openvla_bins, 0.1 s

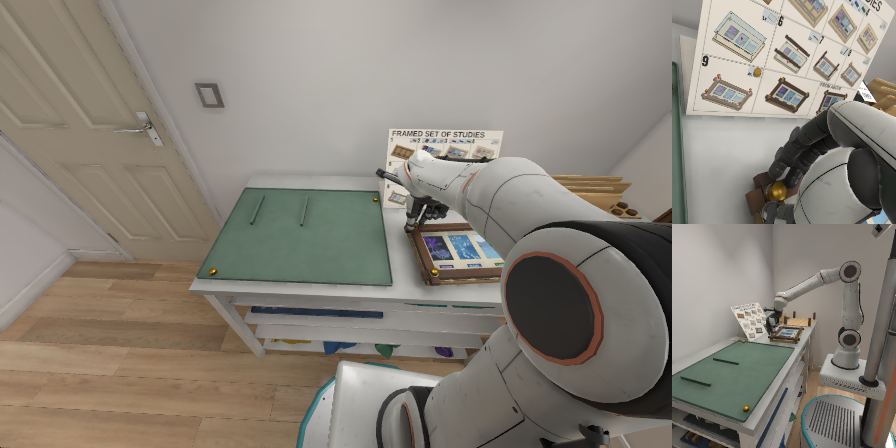R 271 -7 768, 0 72 69, 70 -50 51, 26, tips 21 42 176, 34 90 178, 8 90 178, -14 57 93, -30 55 85. Base. Camera 609, 0 -71 -71

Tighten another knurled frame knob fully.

128 128 129 128 128 128 48 128 128 128 128 128 128 128 128 128 128 128 128 128 128 128 128 128 128
